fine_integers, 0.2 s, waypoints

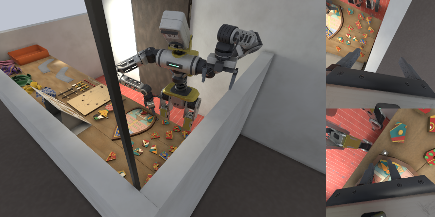R 247 -97 77, -14 15 -98, 74 67 0, 38. L 377 338 539, 0 0 -100, 0 100 0, 110. Base. Camera 1062 454 960, -65 -37 -66, -49 87 -1
24684,-9711,7702,-12011,-26989,-1180,3833,37697,33841,53889,-23,31407,14,11000,0,0,0

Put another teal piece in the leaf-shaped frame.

25131,-287,5702,-11577,-28285,-566,3833,37745,33845,53850,-26,31410,-5,11000,14,-6,-1
